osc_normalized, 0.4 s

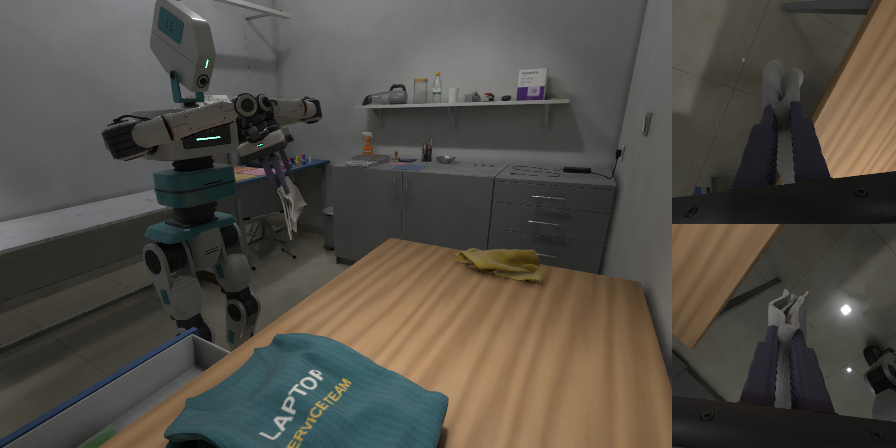R 528 -56 1063, 19 28 -94, -79 -52 -31, 12. L 437 74 1062, 33 6 -94, 77 56 31, 13. Base. Camera 1254 -851 1299, -53 79 -31, 83 55 -3

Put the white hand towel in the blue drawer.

[0.000, 0.000, 0.000, -0.007, 0.006, 0.010, 0.91, 0.000, 0.000, 0.000, 0.000, 0.000, 0.000, 0.88, -0.056, 0.000, -0.028]
